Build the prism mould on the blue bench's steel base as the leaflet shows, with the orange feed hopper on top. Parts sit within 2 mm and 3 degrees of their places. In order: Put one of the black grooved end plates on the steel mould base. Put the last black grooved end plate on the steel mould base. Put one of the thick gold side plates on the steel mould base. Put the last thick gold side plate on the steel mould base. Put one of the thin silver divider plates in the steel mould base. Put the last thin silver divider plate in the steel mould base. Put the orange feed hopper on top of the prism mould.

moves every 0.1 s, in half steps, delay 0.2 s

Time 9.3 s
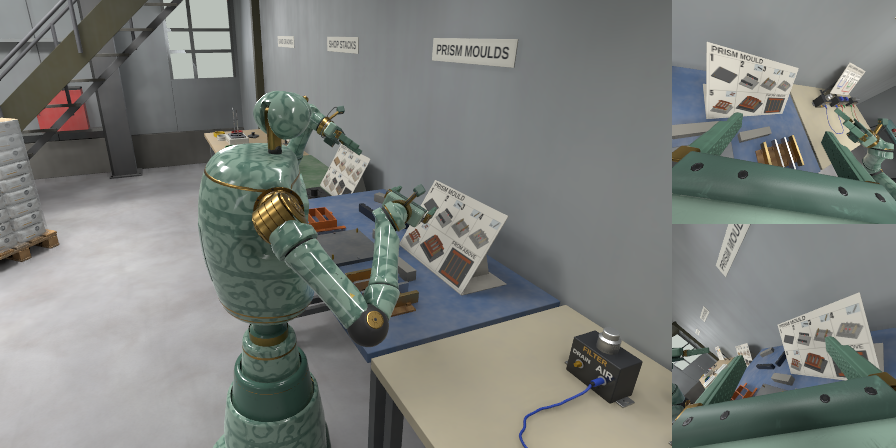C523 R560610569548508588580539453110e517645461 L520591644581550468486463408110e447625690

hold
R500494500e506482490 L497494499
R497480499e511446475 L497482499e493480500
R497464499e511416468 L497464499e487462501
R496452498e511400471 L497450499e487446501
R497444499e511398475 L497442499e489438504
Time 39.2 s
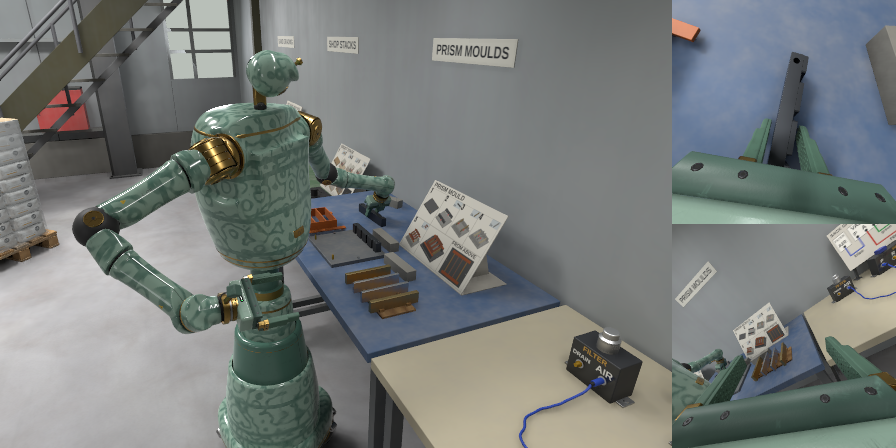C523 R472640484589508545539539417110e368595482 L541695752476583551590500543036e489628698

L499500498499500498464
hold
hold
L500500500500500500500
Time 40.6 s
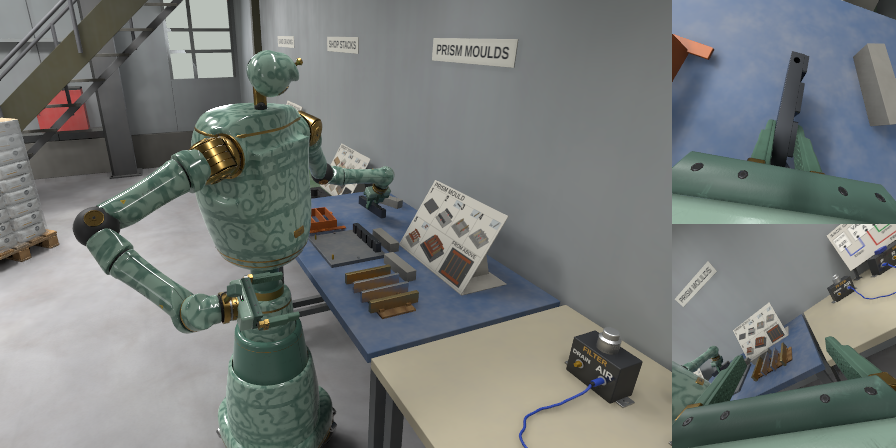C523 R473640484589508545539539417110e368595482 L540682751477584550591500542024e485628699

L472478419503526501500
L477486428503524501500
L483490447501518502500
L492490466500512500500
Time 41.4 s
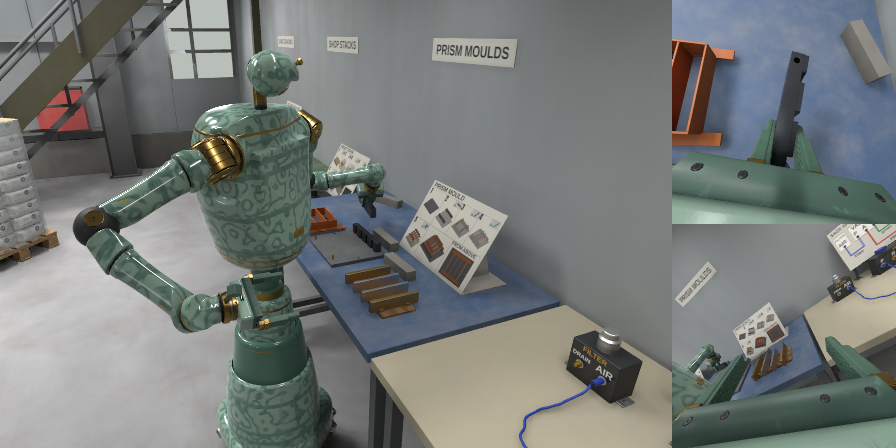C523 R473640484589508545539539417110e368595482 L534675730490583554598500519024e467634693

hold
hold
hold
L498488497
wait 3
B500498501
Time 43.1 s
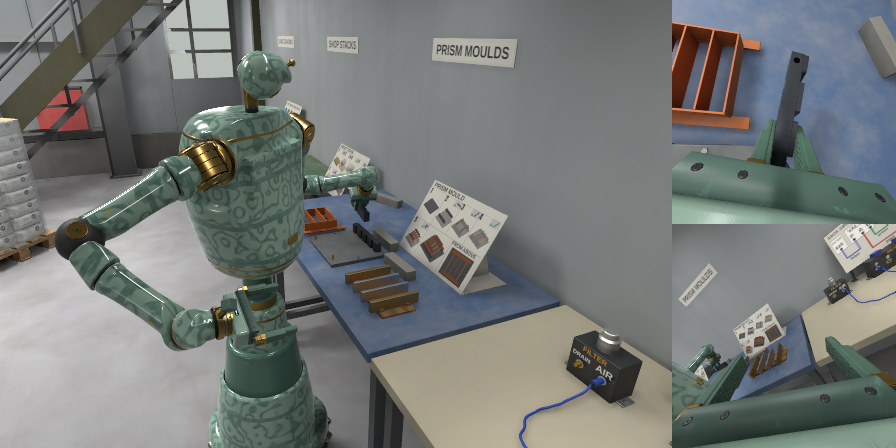C523 R472640469587508549542539418110e368595462 L524674717488583554597500522024e458634677

B510443518
B510442518
B509444518
B509445517
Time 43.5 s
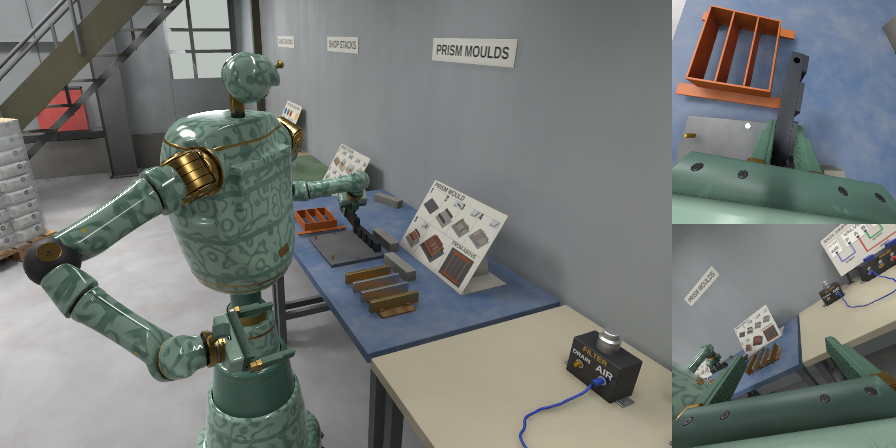C523 R472640446584508554547539421110e368595430 L509674697485583553596500528024e445634650

B509446517
B509450516
B508455514
B507460512
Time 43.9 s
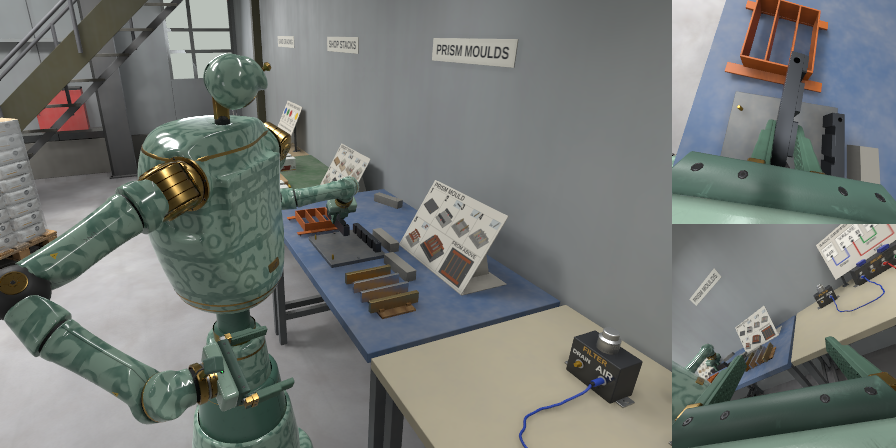C523 R473640425581508558551539423110e370595405 L498674678482583552594500533024e436634629

B505466511
B504472509
B503480506
B502488504
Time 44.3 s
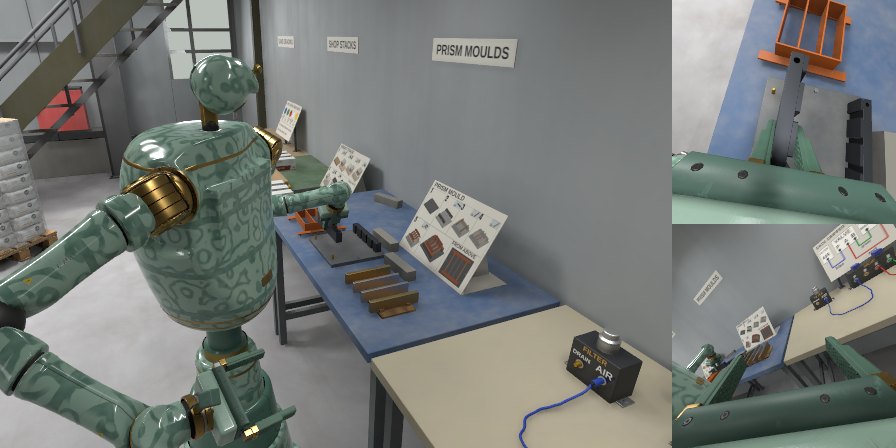C523 R474640412579508560553539425110e372595391 L491674665480583552593500536024e432634617

B501495502
L501494502
hold
hold
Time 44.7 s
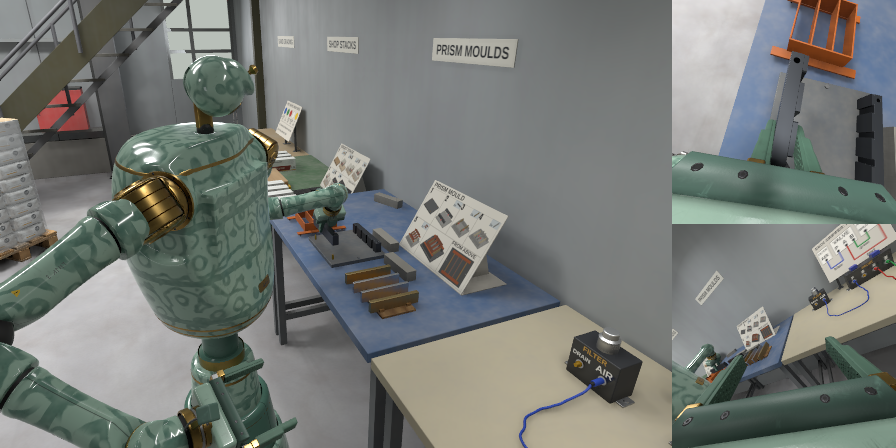C523 R475640406578508561554539426110e373595385 L488674660480583552593500537024e430634611

hold
L500490496
L499496498
L497500499
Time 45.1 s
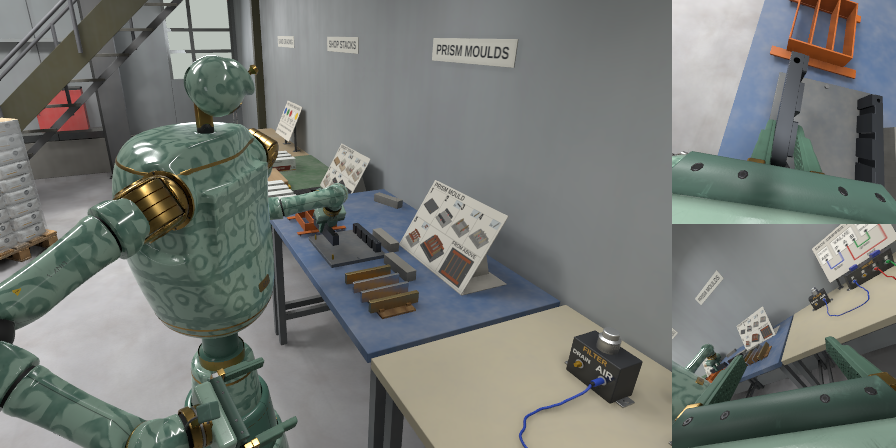C523 R475640407579508561554539426110e373595385 L488674660480583552593500537024e430634611

L497502499
L499502498
L499502498
L499502498
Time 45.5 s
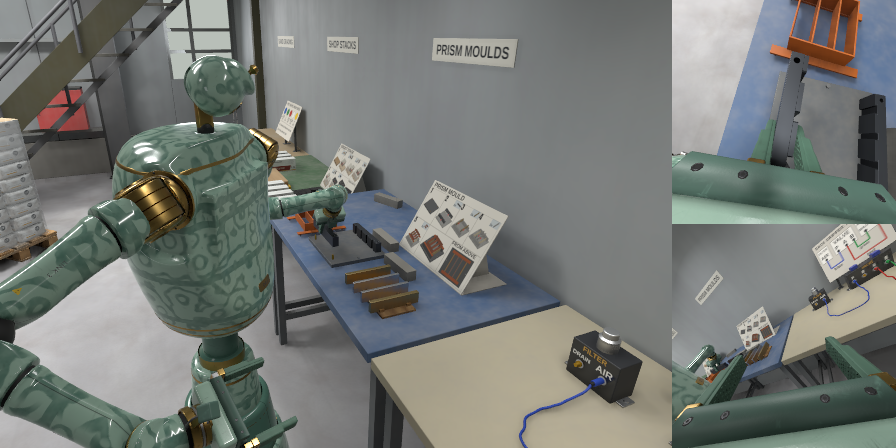C523 R475640407579508561554539426110e373595385 L488676661480583552593500537024e430634611

L497500499
L497500499
L497502499
L499502498
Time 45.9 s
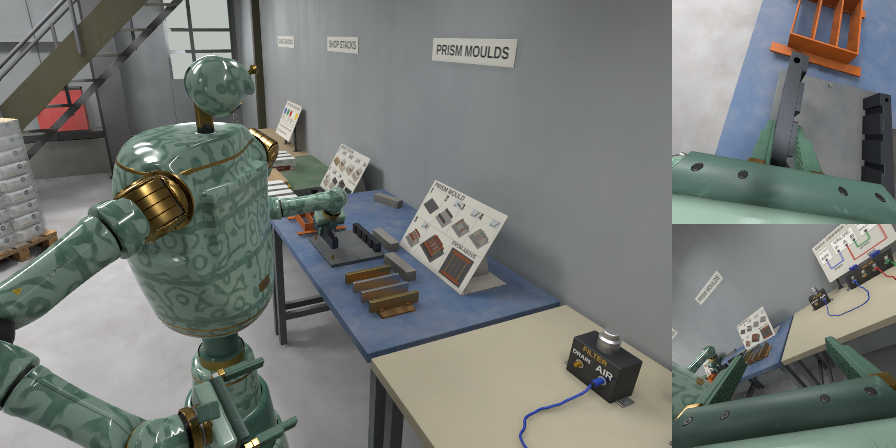C523 R475640407579508561554539426110e373595385 L488678661480583552593500537024e429634612

L499502498
L499500498
L496502498502498499500
L496502498
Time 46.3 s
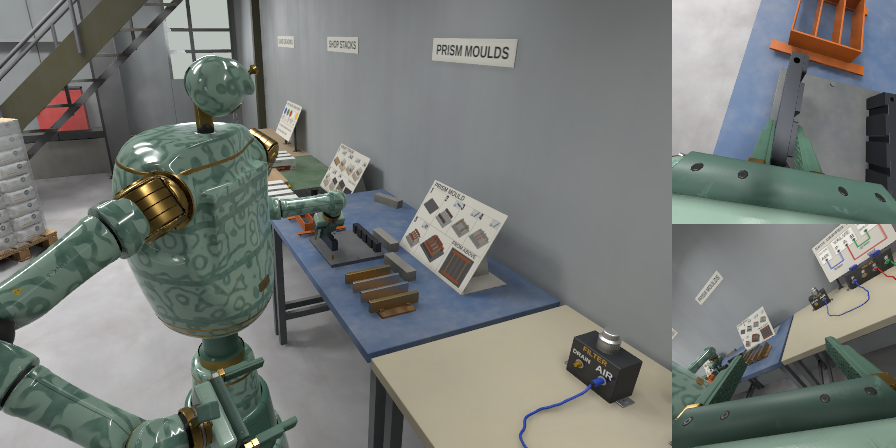C523 R475640407579508561554539426110e373595385 L488681662480583552593500537024e429633612

L497502499
L499500498
L499500498
L498502497
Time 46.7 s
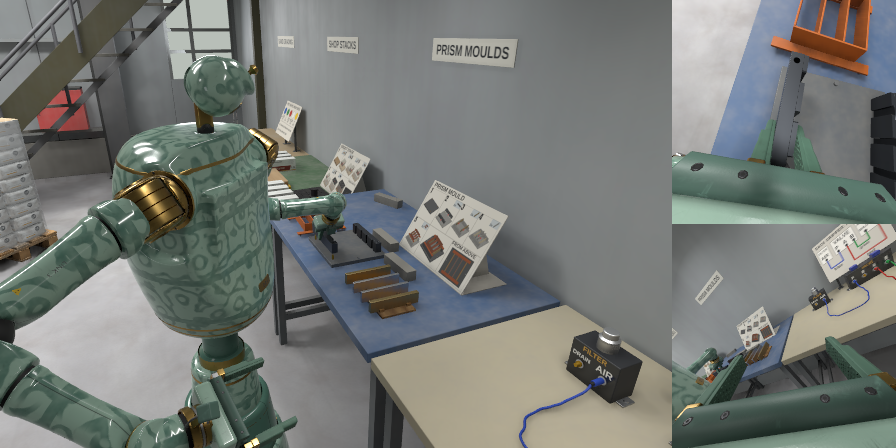C523 R475640407579508561554539426110e373595385 L487683662480583552593499538024e429633612

L499502498
L501502497
L501502497
L500502496
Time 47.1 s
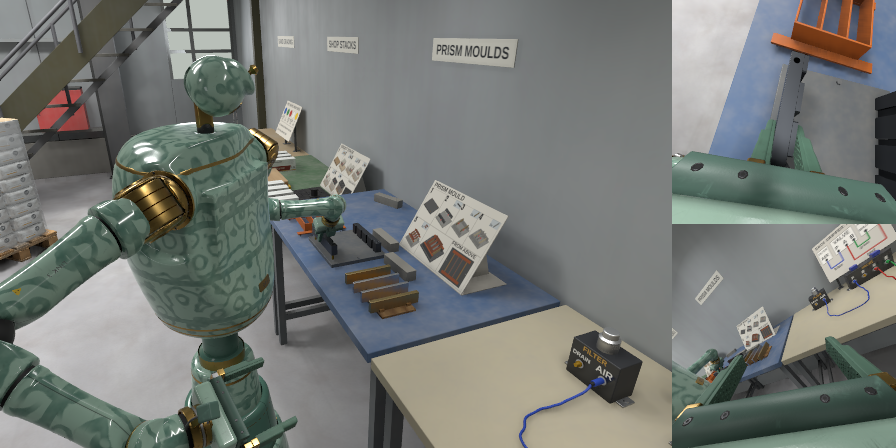C523 R475640407579508561554539426110e373595385 L487686662479583552593499538024e429633613

L500502496
L500502496
L501500497
L501500497
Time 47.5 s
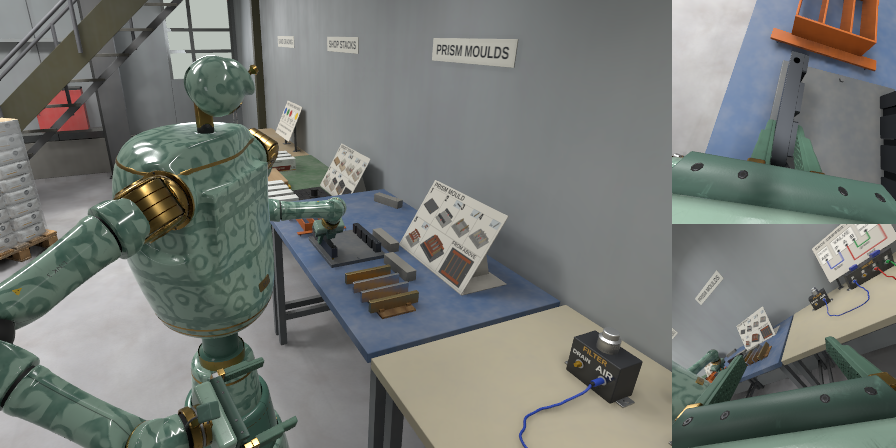C523 R475640407579508561554539426110e373595385 L487688662480583552593499538024e429633613

L501502497
L500502496
L500502496
L498500497
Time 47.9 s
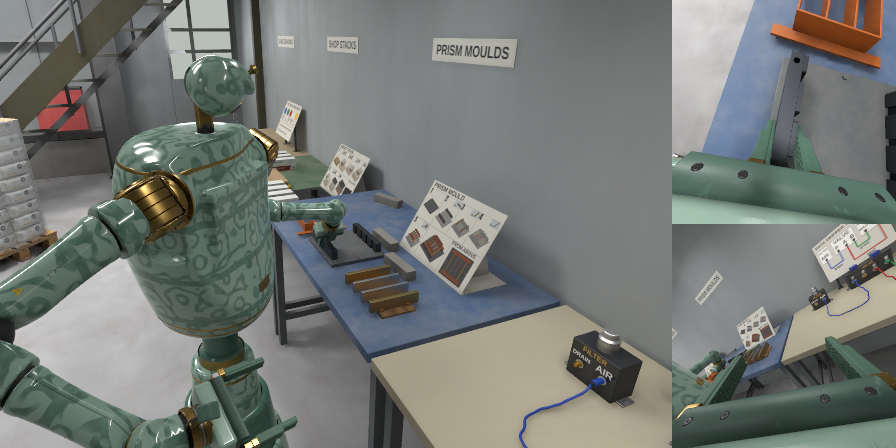C523 R475640407579508561554539426110e373595385 L487691662479583552593499538024e430633613

L498502497
L498502497500500500500
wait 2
L499508498500500500520
hold
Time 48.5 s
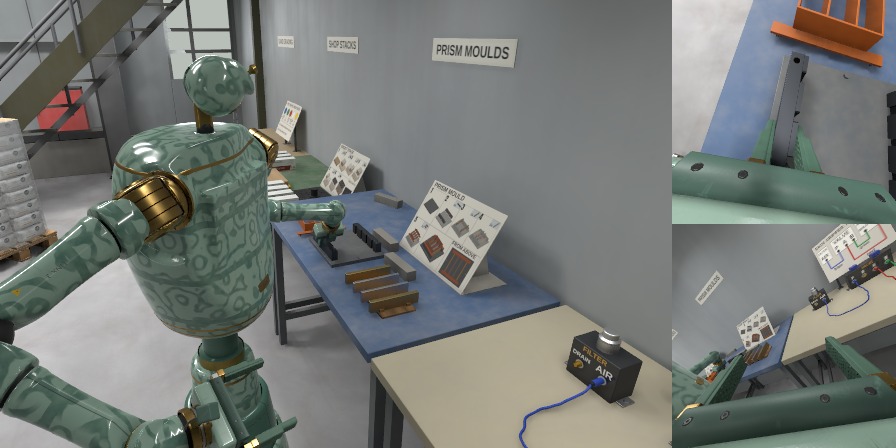C523 R475640407579508561554539426110e373595385 L487691662480583552593499538024e430633613

L498502501
L499496498
L501482495
L503466489
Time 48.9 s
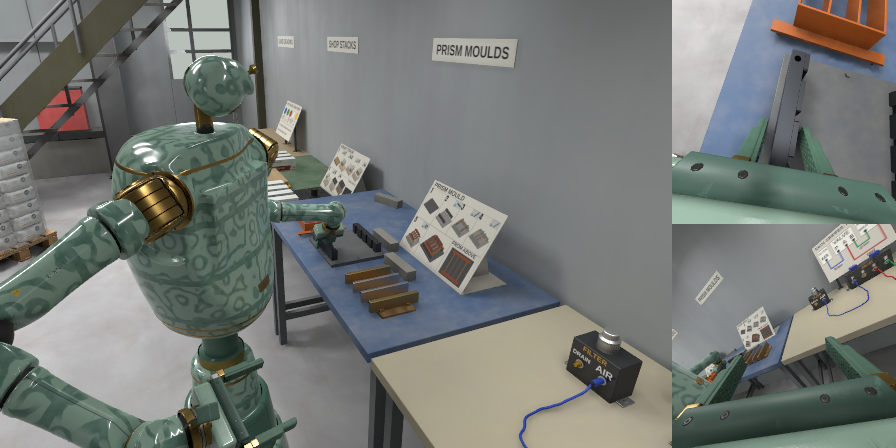C523 R475640406579508561554539426110e373595385 L487692662480583552593499538044e430633613

L507444480
L511430471500502500500
L524438449500514500500
L537458428500526500503
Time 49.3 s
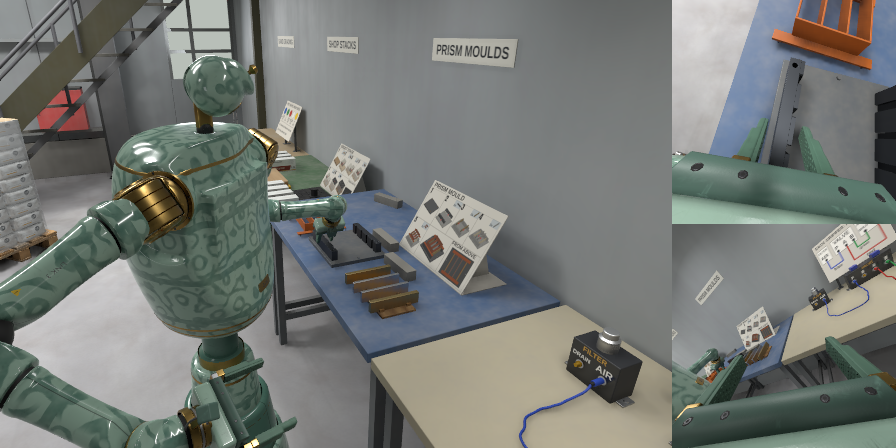C523 R475640406579508561554539426110e373595385 L488683659480583552593499537044e429634612

L542480418500534500500
L545492414500538500495
L543500415499540503500
L545502414498540501500
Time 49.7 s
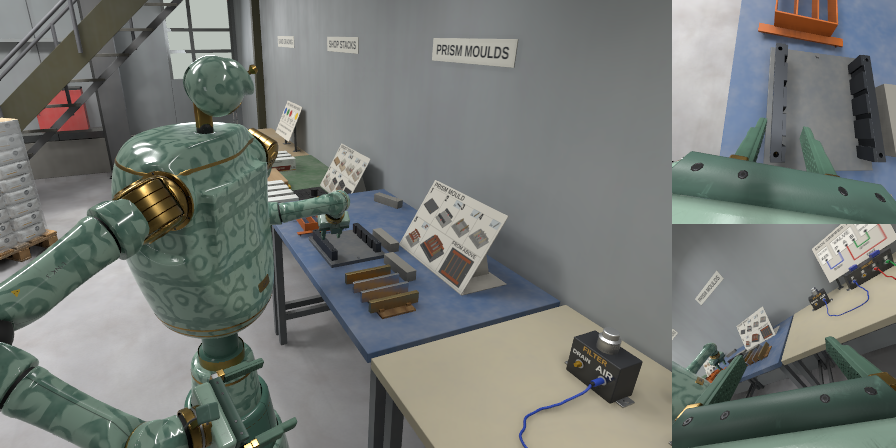C523 R475640406579508561554539426110e373595385 L497675642493583555599498515042e429637607

L545500414500540500500
L545500414500540500500
L545500414498540501500
L545500411497540499503
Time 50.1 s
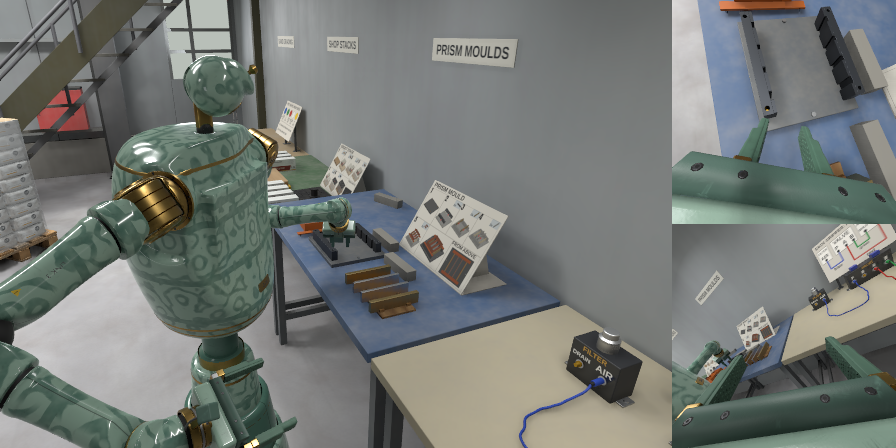C523 R475640406579508561554539426110e373595385 L506675624508583556599499486042e431638607

L545500411497542499500
L544502412498540501495
L544500412500540500500
L543500410499540498500
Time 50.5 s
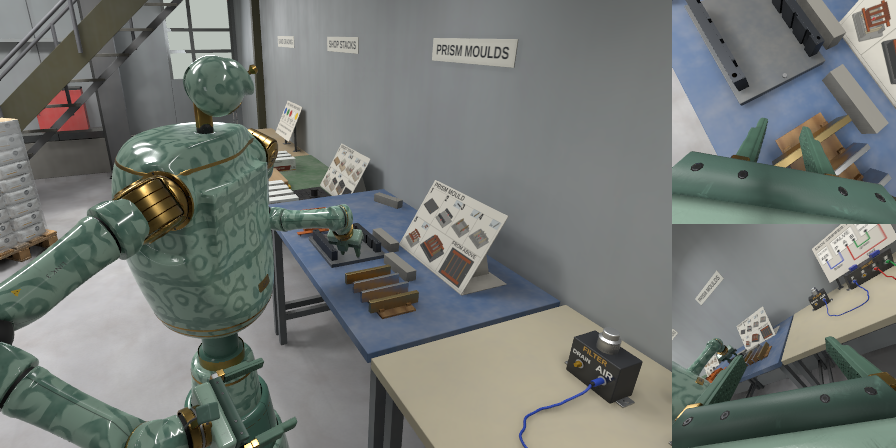C523 R475640406579508561554539426110e373595385 L514675608522583551592500461045e435638607

L543500410497542499500
L543500410498540501500
L544500409498540501500
L544500409497540499500
